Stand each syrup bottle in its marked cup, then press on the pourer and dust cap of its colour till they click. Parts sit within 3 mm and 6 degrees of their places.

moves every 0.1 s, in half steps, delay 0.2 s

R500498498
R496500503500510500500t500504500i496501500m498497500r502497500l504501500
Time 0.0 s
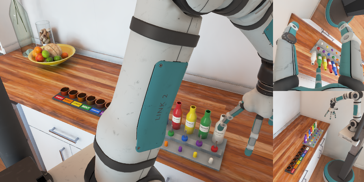C534 R588621369500600500431500572158t500410647i585472647m553573647r447573647l415472647e516505321

R492506513500524500500t500507500i493502500m496494500r504494500l507502500
R488510526500534500500t500510500i491503500m494492500r506492500l509503500
R483514539500536500500t500510500i490503500m494492500r506492500l510503500
R479518548502536500500t500509500i490503500m494492500r506492500l510503500
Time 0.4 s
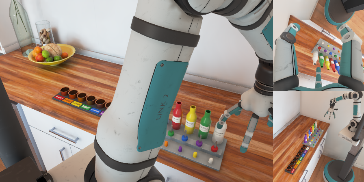C534 R587622372500600500440500580152t500416647i580474647m550568647r450568647l420474647e516506321

R477520552502536500500t500506500i490504500m494491500r506491500l510504500
R476520554500536500500t500505500i490504500m494491500r506491500l510504500
R476522554500536500500t500505500i490504500m494491500r506491500l510504500
R476520554502536500500t500507500i490503500m493491500r507491500l510503500
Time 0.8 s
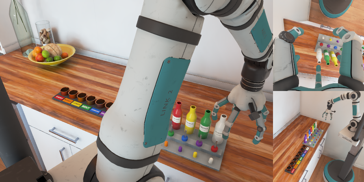C534 R583626383500600500465500594128t500426647i568478647m542558647r458558647l432478647e518507326

R476520554502536500500t500507500i489503500m493491500r507491500l511503500
R476520554502536500500t500508500i489503500m493491500r507491500l511503500
R476522554500536502500t500508500i489503500m493491500r507491500l511503500
R476520554500536502500t500509500i489504500m493491500r507491500l511504500
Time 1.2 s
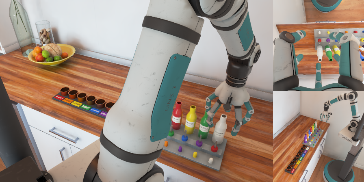C534 R578631396500600500492500600106t500434647i556482647m534547647r466547647l444482647e520510333

R477520554502536500500t500509500i489504500m493491500r507491500l511504500
R477520550502536500500t500509500i489504500m493490500r507490500l511504500
R478518546502536500500t500510500i489504500m493490500r507490500l511504500
R483514537502536500500t500510500i488504500m493490500r507490500l512504500
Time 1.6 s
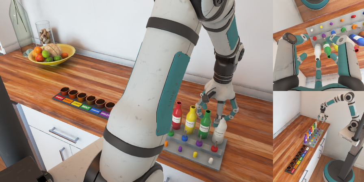C534 R572637410500600500523500597078t500446647i541487647m525535647r475535647l459487647e522515343

R488510528502536500500t500511500i488504500m493490500r507490500l512504500
R492506515500528500500t500511499i494502499m496495499r504495499l506502499
Rt500511499i495501499m497496499r503496499l505501499
Rt500511500
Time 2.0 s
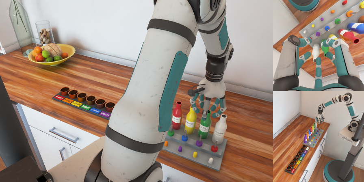C534 R569639417500600500545500589054t500458647i530491647m518526647r482525647l470491647e523517347

Rt500501499m499498499r501498499
Rt500507497i487504495m492489495r508489495l513504495
Rt500502500i499500500m500499500r500499500l501500500
hold
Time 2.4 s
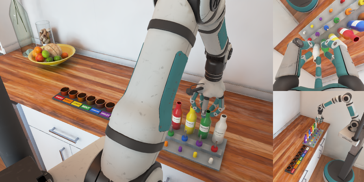C534 R569639417500600500548500588043t500467646i527491646m516523646r484523646l474491646e523517348

R501496494t500501502
Rt500502499i497501499m498498499r502498499l503501499
Rt500510495i485505493m491488493r509488493l514505493
Rt500501500i500501500m499500500r501500500l500501500
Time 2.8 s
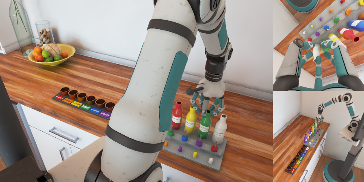C534 R569639417500600500547500588038t500471646i525492646m516521646r484521646l475492646e523517348

Rt500504499i496502498m497497498r503497498l504502498
Rt500496503i510497504m506508504r494508504l491497504
B499505500
B498513500
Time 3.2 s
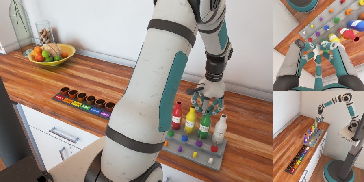C534 R569639417500600500547500588027t500475645i519494644m512517643r488517643l481494644e523517348

B498522500
B497530500
B496538500
B495544499
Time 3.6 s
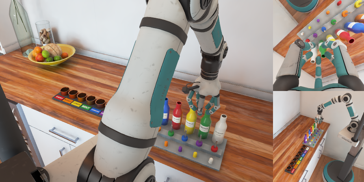C534 R564639421500600500547500588039t500472647i526492646m516522646r484522646l475492646e519517351

B494548499
R498498498 B493552500
B493555500
B493557499
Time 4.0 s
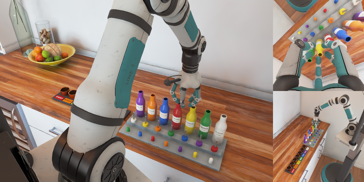C534 R549639434500600500548500588039t500472647i526492646m516522646r484522646l474492646e504517363

B494557499
B494556500
B494554500
B494550500
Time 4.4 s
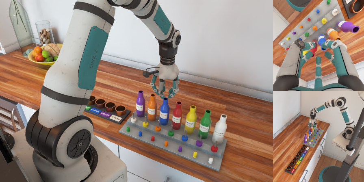C534 R529639450500600500548500588039t500472647i526492646m516522646r484522646l474492646e485517379

B495544500
B495538500
B496531499
B497524499
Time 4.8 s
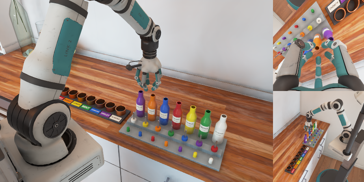C534 R513639464500600500548500588039t500472647i526492646m516522646r484522646l474492646e468517393

B498516500
hold
hold
hold
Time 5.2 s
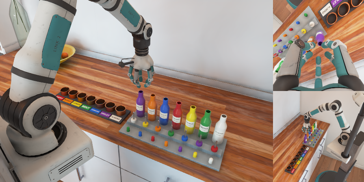C534 R506639470500600500548500588039t500472647i526492646m516522646r484522646l474492646e460517400

hold
hold
hold
hold
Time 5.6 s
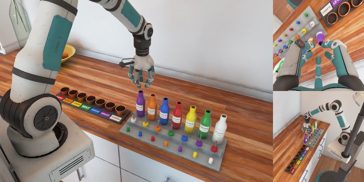C534 R506639469500600500548500588039t500472647i526492646m516522646r484522646l474492646e460517400

hold
R498514500
R497530505500498500500
R495536507
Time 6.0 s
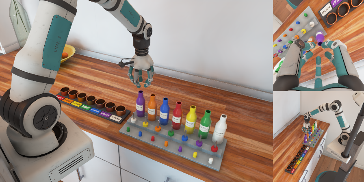C534 R506639469500600500548500588039t500472647i526492646m516522646r484522646l474492646e459517401

R497532505
R498520500
R500508498
hold
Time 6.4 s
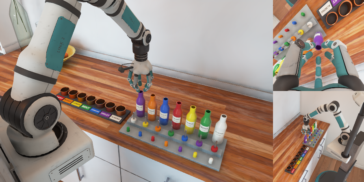C534 R505647471500600499547501588039t500472647i526492646m516522646r484522646l474492646e461520405

R499498496
hold
hold
R501514496
R501530496
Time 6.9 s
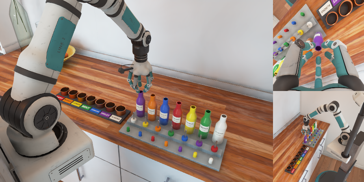C534 R505648471500600500547500588039t500472647i526492646m516522646r484522646l474492646e461521405

R501538496502498500500
R502534498t500502500i499500500m499499500r501499500l501500500
R499526496t500505500i496501500m497496500r503496500l504501500
R499518496t500509500i492502500m495494500r505494500l508503500
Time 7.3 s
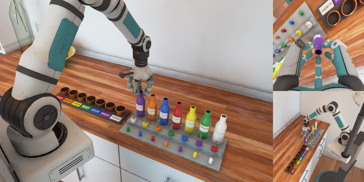C534 R505655471500600500546500589039t500472647i526492646m516522646r484522646l474492646e463523407

R499510496t500505500i490503500m494492500r506492500l509503500
Rt500505500i495502500m497496500r503496500l505502500
Rt500504500i496502500m497496500r503496500l504501500
Rt500505497i494502496m497495496r503495496l506502496
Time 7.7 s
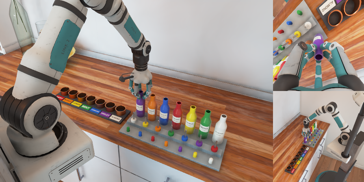C534 R505658471500600500546500589024t500480647i519494647m512516647r488516647l481494647e465525409

R500494498t500510495i486504492m492488492r508489492l514504492
R498474498t500510494i485504491m491488491r508488491l514505491
R494450499r508489492
R476438501t500512493i483505489m490486490r510488491l516506490
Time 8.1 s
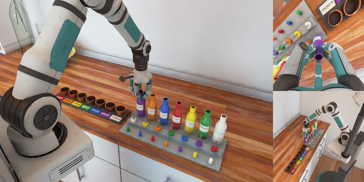C534 R505658471500600500546500589020t500482646i518494646m511515646r489514645l483494646e464525409

R457440508t500511494i483505490m490487491r510489492l515505491
R432458516t500513492i481505488m489485489r511487490l517506489
R412478523t500514492i479506487m488483488r513485489l519507488
R401488527t500515491i478506486m487482487r513484488l520507487
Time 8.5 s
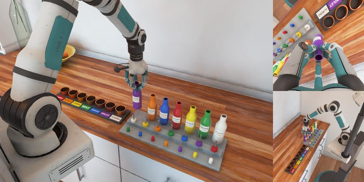C534 R499646473501600501546499589019t500482646i517495646m511515646r489514645l484495645e459519405

R401492527500500502500
R404500522
R414506521
R434518516
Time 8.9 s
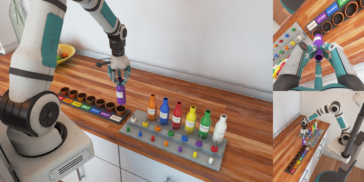C534 R477644480500600500546500589019t500483645i517495646m511515645r490514645l484495645e450517405

R455526509
R478518503
Ri478505486r514485487
hold
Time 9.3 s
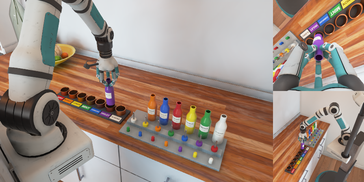C534 R464649483500600500546500589019t500483645i517495646m511515645r490514645l484495645e445518409

hold
R499514496
R500534498
R498540498
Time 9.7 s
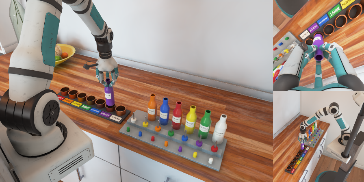C534 R464649483500600501546500589019t500483645i517495646m511514646r490514645l484495645e445518409

R498536498t500511494i483504490m489487490r510488491l515505491
R499524496t500504498i494502497m496495497r504496497l505502497
Rt500499500i501500500m500501500r500501500l499500500
hold
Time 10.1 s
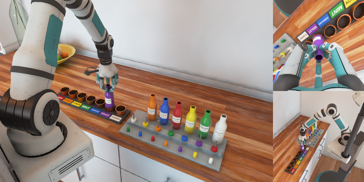C534 R464658484500600500546500589019t500482646i517494646m511515646r490514645l484495645e446522414

R499500496t500499500m501500500r500500499
Ri501500500m501500500r500500499l500500499
Rt500497500i503499500m502502500r499502500l498499500
Rt500493500i507497500m504506500r496506501l492497500
R500496498t500492500m504506500r495507501l491497501
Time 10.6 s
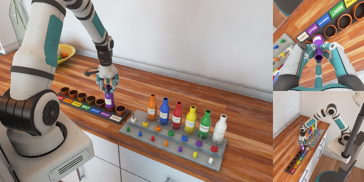C534 R464658483500600500546500589024t500480646i520494646m513516646r489516645l482495645e446522414

R499474496t500495500m502504500r496505501l494498501
R501448496r498502501l497499501
R505422495t500500501
R511410494
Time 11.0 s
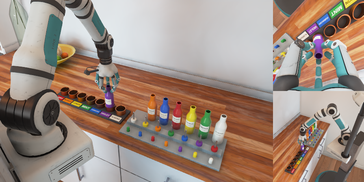C534 R464655483500600500546500589038t500473646i526491646m516522646r484522646l474492646e445521413

R527422488
R548448481
R573478473
R592500466
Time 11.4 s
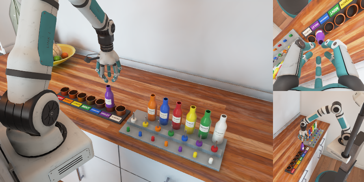C534 R468638482500600501546499589038t500473647i526491646m516522646r484522647l474492646e444515404

R599512461
R601516461
R599516461
R600516463
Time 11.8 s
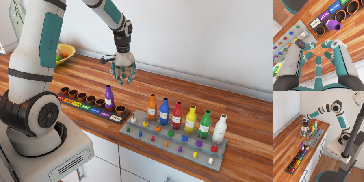C534 R488639475499600500546500589038t500473647i526491646m516522646r484522647l474492646e451515401

R597520462
R594522464
R577526471
R555528478
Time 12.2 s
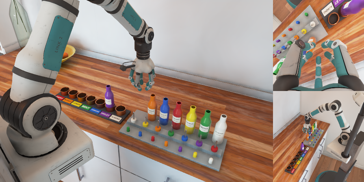C534 R512644466499600501546500589038t500473647i526491646m516522646r484522647l474492646e463519401

R528518486
hold
hold
hold
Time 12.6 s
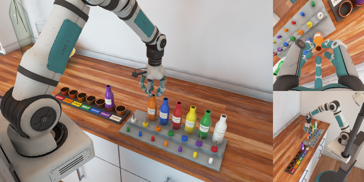C534 R520648463500600500546500589038t500473647i526491646m516522646r484522647l474492646e468522402

R500514498
R500528498t500503500r501498500l501500501
R500534498t500506500i496501501m498497501r503495500l505501501
R500532498i493503501m496494501r505493500l508502500
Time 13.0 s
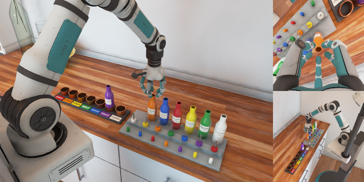C534 R520650463500600500546500589038t500473647i526491646m516522646r484522647l474492646e468522403

R500526498t500506499i490504500m494492500r503496499l506502499
R499518496t500506499i494502499m497495499r504495499l506502499
Rt500501499i498501499m499498499r501499499l502501499
Rt500504498i494502497m496495497r505494497l507502497
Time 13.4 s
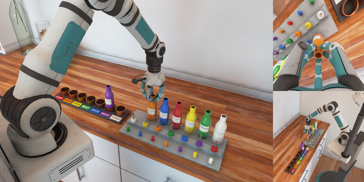C534 R520657463500600500546500589024t500480647i519494647m512516647r488517646l480494647e471525405

R500500498t500509495i486504492m491488492r509488492l514505492
Rt500512494i484505491m490487491r510486491l516505491
R500494498
R498474498r509488492
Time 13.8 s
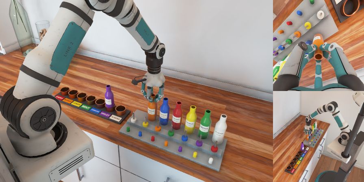C534 R520658463500600500546500589020t500482646i517495646m511514646r489514646l483495646e471526406

R492450499t500510495
R475426506t500511494i485505491m490488491r510487491l516504491
R456414515i484505490m489487490r511486490l517505490
R437422525t500513493i482506489m488485489r512484489l519505489
